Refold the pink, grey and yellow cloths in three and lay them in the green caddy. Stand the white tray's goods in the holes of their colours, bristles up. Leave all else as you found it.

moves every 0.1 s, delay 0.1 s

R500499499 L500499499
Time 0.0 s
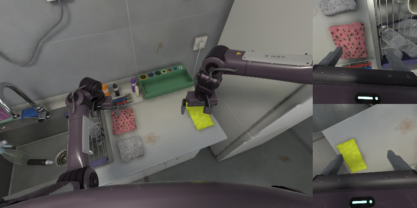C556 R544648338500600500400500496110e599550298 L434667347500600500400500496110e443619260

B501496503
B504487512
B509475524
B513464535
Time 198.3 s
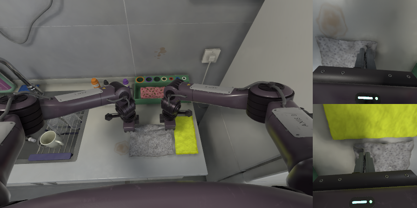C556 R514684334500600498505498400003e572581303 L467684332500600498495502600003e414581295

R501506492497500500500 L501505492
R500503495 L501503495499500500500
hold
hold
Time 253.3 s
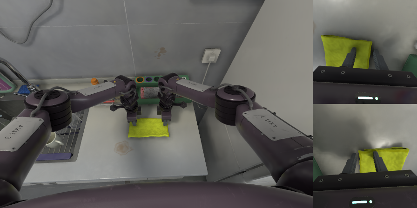C556 R511690348500600492505492400040e551584304 L469690349500600498495502600042e430582299

R501499497500500500496 L500500497499500500496
R501499496499500500500 L500500496
R501499495 L500499496499500500500
R500499495 L500499496
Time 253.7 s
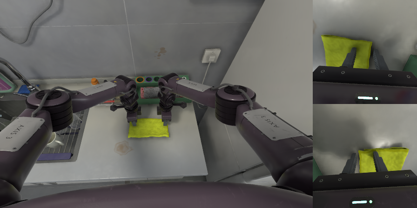C556 R511690348500600491505491400038e551584304 L469690348500600496495504600038e431582299

R501499496500500500496 L500499497500500500496
R501499498500500500496
R500500498500500500496 L500500499500500500497
hold
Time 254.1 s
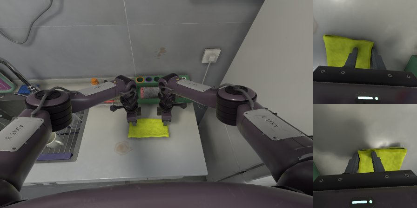C556 R511690347500600491505491401030e552584304 L469690348500600496495504600032e431582299

hold
hold
R501499499505500500500 L499499499505499500500
R501498499510500500496e524498501 L499498498509499500496
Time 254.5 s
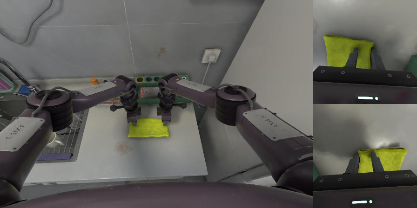C556 R511690347500600496505496400026e554584304 L468690348500600501495499600028e428582299

R501498497511501501500 L500498497508500500500
R501498497510501501496 L500499497506500500496
R501499496507500501500 L500499497
R501499497504500500500 L500499497502500500500
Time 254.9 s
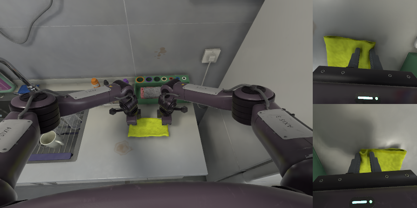C556 R511689347499600508504508400022e565583303 L468689347500600508495492600023e422581298

R500500498 L500500498
R500500498
hold
hold
R500500498500499500496 L500500498500500501496
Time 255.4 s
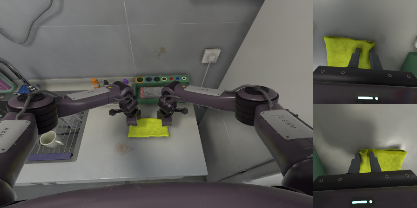C556 R511689346500600509504509401022e565583303 L468689347500600509495491599023e421581297

R500500497499499500500 L500500497499501501500
R501500496 L500500496
L500500496
R500500496499500500496 L500500495500500500496
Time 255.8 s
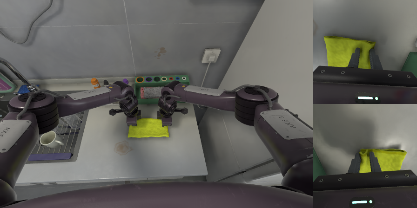C556 R511690345500600508505508400018e565583303 L469689346499600508496492600019e421582297

R500500496 L500500495500500500496
R500500497500500500496 L500500497500500500496
L500500498500500500496
R501500499500500500497 L500500499500500500497
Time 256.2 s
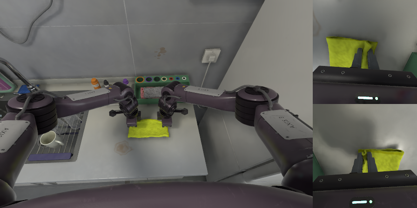C556 R511690344500600508505508400010e566583303 L469690345500600508496492600011e421582297

L500500499500500500497
R500500500500500500497
L500499499500500500497
hold
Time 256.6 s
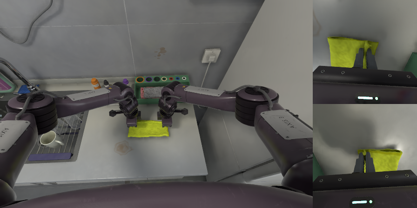C556 R511690345500600507505507400004e565583303 L469689345500600507496493600004e421582297

hold
L500500499
R500498498500500500506 L500499499
R501494497499500500500 L501495498499499500506
R501489496498500500500 L500489496497499500500
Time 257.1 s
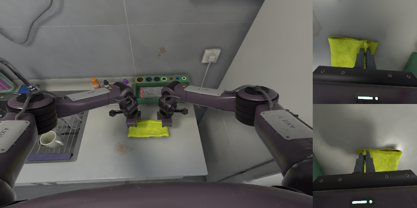C556 R511689344500600506505506400004e566583303 L469689345500600507495493600004e421581297

R501483494497499500500 L500483494496500500500
R500479491496499500500 L500480491496500500500e498489504
R500476487496500500500 L500477487497500500500
R500476483497500500500 L500476484497500500500
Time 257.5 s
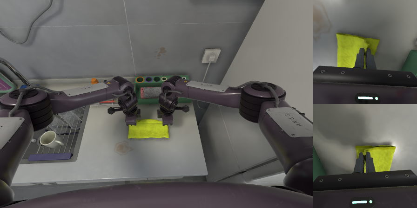C556 R511680340499600501505501400004e569580304 L469681341500600502495498600004e418577298

R500478479497500500500 L500478480496500500500
R500481476497500500500 L500481477496500500500
R501487474497500499500e506495501 L500487473497500500500
R500492472497500499500e504493502 L500492472497500500500
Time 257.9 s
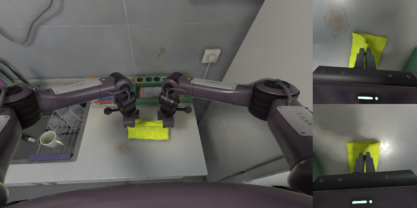C556 R511672331500600497505497400004e574577304 L468672331500600497495503600004e411575297

R500496470496500500500e503493502 L500496472497500500500
R500500471497500500500e503498500 L500500471497500500500
R501506471498500500500 L500506471497500500500
R501512472498500500500 L500512473
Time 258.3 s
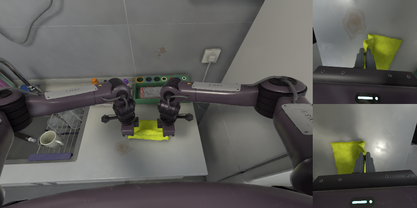C556 R511672318500600493505493400004e577576303 L468673319500600493495507600004e408576294

R500515474 L501515476499500500500
R500517478499500500500 L500517478499500500500
R500517481 L500517481
R501517483 L500517485
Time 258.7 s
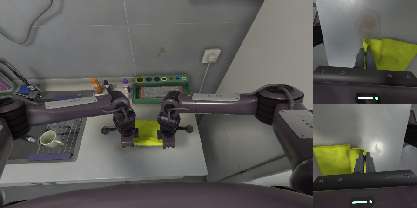C556 R511681308500600491505491400004e577581301 L468681309500600491495509599004e406580291

R501514487 L501514489e502505498
R501511491 L501511492e502503499
R500506496 L500506495e502502500
hold
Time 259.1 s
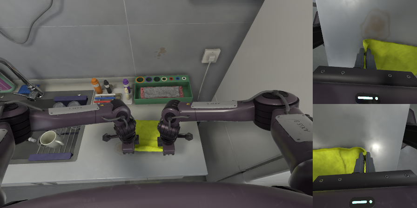C556 R511685305500600492505492400004e577584300 L468685307500600491495509600004e407583290

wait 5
R500500499
hold
hold
hold
R500496501501500500500 L501496502501500500500
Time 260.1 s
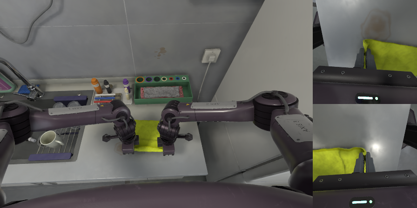C556 R511685305500600492505492400004e577584300 L468685307500600491495509600004e407582290

R500493504502500500500 L501493505502500500500
R501492509503501500500 L500492509503500499500
R501493512504501500500 L500493513504500499500
R501495515505500500500 L501495517505500500500
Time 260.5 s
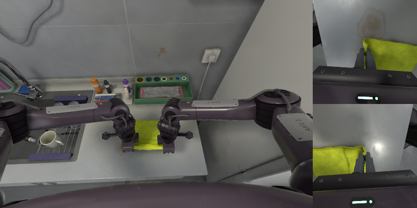C556 R511682309500600496504496400004e578583300 L469682311501600496495504600004e405581291

R502497518505500500500 L501498520506500501500
R502501520505500500500 L501501520505500501500
R501504520504500500500 L501504518504500500500
R501506517503500500500 L500506516504500500500
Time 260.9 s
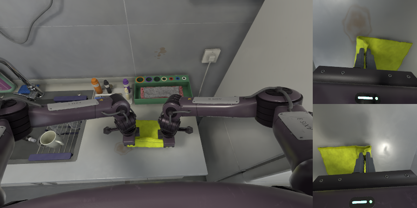C556 R512683319500600503504503400004e577582301 L469683321500600504495496600004e407581292

R501507513503500500500 L500507513503500500500
R500506509503500500500 L500506510503500500500
R500505506503500500500 L500505507
R501503503
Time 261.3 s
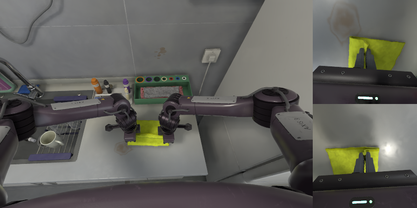C556 R512686322500600507505507400004e576582301 L469686325500600507495493600004e409582292

L501500500
hold
hold
R500501499500500501500 L500501499501500501500
R500503500500500501512 L499502499501500501512
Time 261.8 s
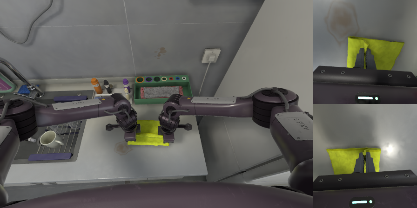C556 R512686323500600507505507400004e576583301 L469686325500600507495493600004e410582292

R501502501 L499502500
R500500502500500500524e496497503 L499501501500500500524
R500499504 L500499503
R500497505500500500530 L500497506500500500527
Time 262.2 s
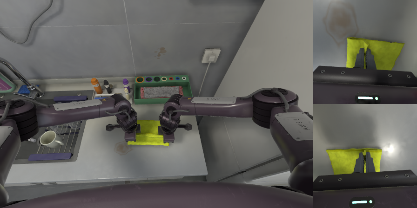C556 R512687324499600507504507400017e576582301 L469687326499600507495493600021e410582292

R500495507499500500500 L500494507499500500500
R499493509498500500507 L500492509498500500504
R499490512497500500500 L500490513497500500500
R499487516496500500504 L499488516496500500504
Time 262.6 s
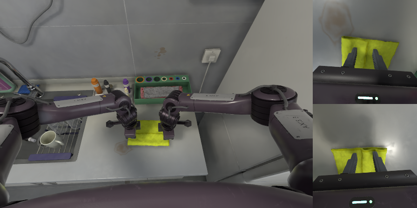C556 R512684329499600504504504400038e574580303 L469684331499600504495496600038e412580294

R499487521496500500500 L497487520496500500500
R499488525496500500500 L496488524496500500500e516490511
R498494525496500499500 L496494525496500500500e521492511
R498500524497500499500 L495499524497500500500
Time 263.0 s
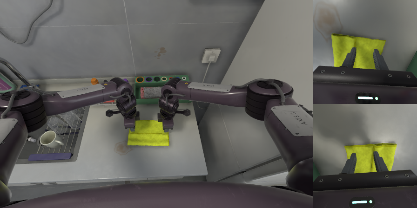C556 R511680338500600498504498400042e567578305 L468680340500600499495501600042e419577299

R498503519 L496502518
R499503512 L498503511
R500502504 L499502504
R501500500500500500500
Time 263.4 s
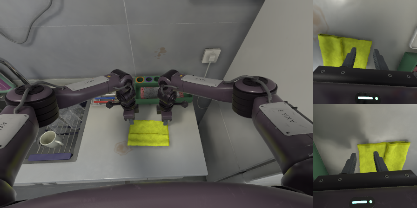C556 R511682345500600496504496400042e561578306 L466681347500600496495504600042e424577300

L500499499500500500500
hold
hold
R500507499 L501507498
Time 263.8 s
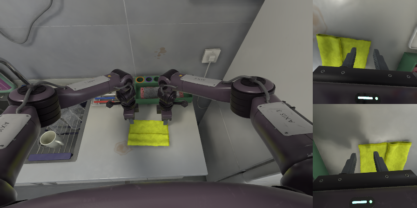C556 R511682346500600496505496400042e561578306 L466682348500600496495504600042e424577300

R500515498 L501515497500500499500
R500516498 L501516497
R501513499501500500500 L500514498
R500510499 L500510499
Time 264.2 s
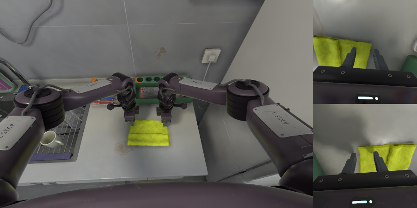C556 R511688346500600496505496400042e558581305 L467688347501600496495504600042e427581299

R501506498 L500506498
R501503498 L500503498
R501502499
L500500499
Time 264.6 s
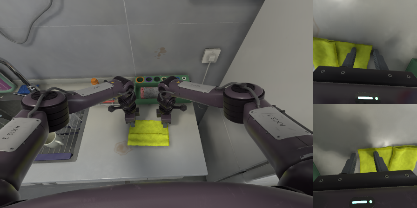C556 R511691346500600496505496400042e556582304 L466690347501600496495504600042e428582299

hold
hold
R500500497500500500496 L501500498500500501496
R500500496499500500500 L501500496
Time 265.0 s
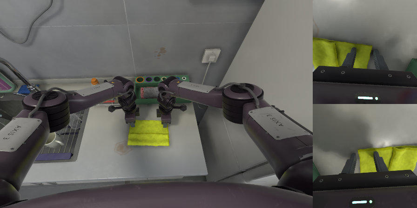C556 R511691346500600496505496400042e556582305 L467691347500600496495504600042e429582299

R501500495 L500499495499500500500
R501500495 L500499495
R501500495500500500496 L500500495500500500500
R501500494 L500499495501500500496
